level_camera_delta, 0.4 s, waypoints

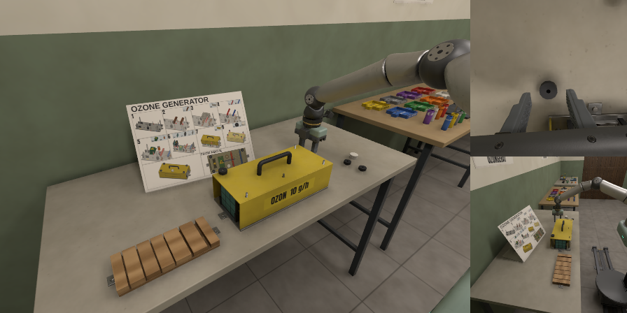R 276 464 811, 0 100 0, 57 1 -82, 46. Base. Camera 511, -1 51 86, 100 1 0

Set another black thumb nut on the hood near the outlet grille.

R499532500500500500500 B500500500
